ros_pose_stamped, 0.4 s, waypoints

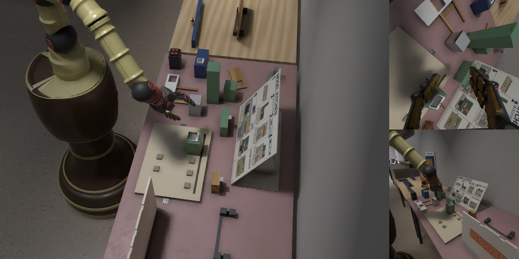R 534 -265 182, 48 35 -80, 65 47 59, 74. Base. Camera 596 -1389 1511, -1 61 -79, 100 -1 -2
pose: {position: {x: 0.5340, y: -0.2650, z: 0.1818}, orientation: {x: 0.435, y: 0.844, z: 0.278, w: 0.143}}
gripper: {position: 0.0742}
base: {forward: 0.0000, left: 0.0000, turn_left: 0.000}

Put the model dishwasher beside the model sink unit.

pose: {position: {x: 0.5564, y: -0.2284, z: 0.1742}, orientation: {x: 0.564, y: 0.766, z: 0.307, w: -0.009}}
gripper: {position: 0.0764}
base: {forward: 0.0001, left: 0.0000, turn_left: 0.000}
